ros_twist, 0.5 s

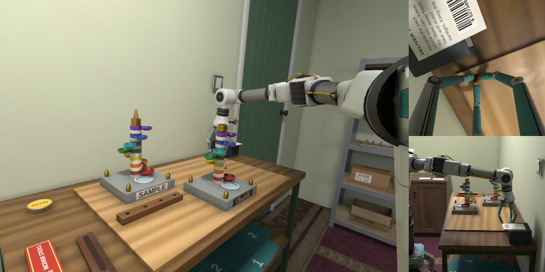R 673 -594 31, 12 -6 -99, -49 86 -11, 17, tips 0 -14 200, 13 7 200, -14 8 199. Base. Camera 152 290 310, 55 -81 -18, -82 -57 7

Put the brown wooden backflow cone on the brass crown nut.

twist: {linear: {x: 0.000, y: 0.000, z: 0.000}, angular: {x: 0.00, y: 0.00, z: 0.00}}
gripper: {position: 0.000}
thumb: {thumb_x: 0.000, thumb_y: 0.008, thumb_z: -0.003}
index: {index_x: -0.007, index_y: -0.006, index_z: -0.003}
middle: {middle_x: 0.007, middle_y: -0.004, middle_z: -0.002}
cmd_vel: {linear: {x: 0.000, y: 0.000}, angular: {z: 0.000}}
